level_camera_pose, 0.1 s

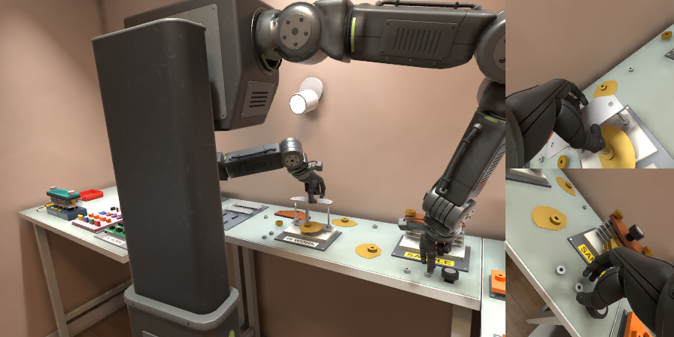R 383 394 652, 0 100 0, 37 0 93, 26, tips 12 20 104, 20 59 106, 5 59 105, -8 34 55, -18 32 50. L 185 316 925, 10 99 -7, -59 0 -81, 23, tips 14 -15 90, 14 -64 91, 5 -37 56, -8 -34 50, -18 -33 46. Base. Camera 425, -2 20 98, 100 8 0
R596599413500600500537500593026t500500500i500500500m500500500r500500500l500500500 L546579481510599493441500419023t500500500i500500500m500500500r500500500l500500500 B500500500

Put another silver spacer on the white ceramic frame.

R596602413500600500537500593026t500501500m500499500l500500499 L546581481511599492441500419008t500497499i500504499
